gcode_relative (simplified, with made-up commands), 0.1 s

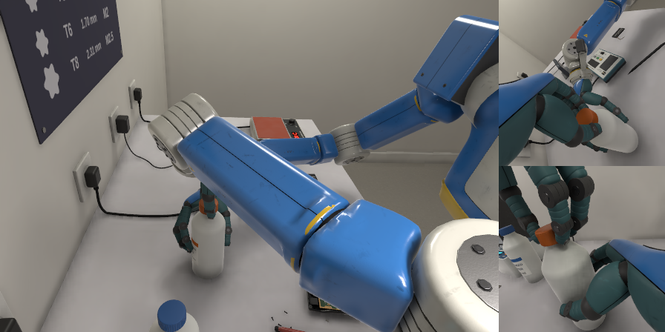R 592 -107 821, -14 84 -53, 99 17 0, 55, tips 16 9 124, 21 79 125, 4 80 125. L 589 -107 916, 1 0 -100, 12 99 0, 24, tips 23 -26 124, 20 -67 125, 3 -64 124. Camera 588 354 1286, -12 -84 -53, -99 10 8

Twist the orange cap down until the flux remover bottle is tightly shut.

T1 G91 G1 X0.0 Y0.0 Z0.0 A0.0 B0.0 C0.0 S40.5
T2 G91 G1 X0.0 Y0.0 Z0.0 A-0.3 B-0.3 C-3.0 S8.9
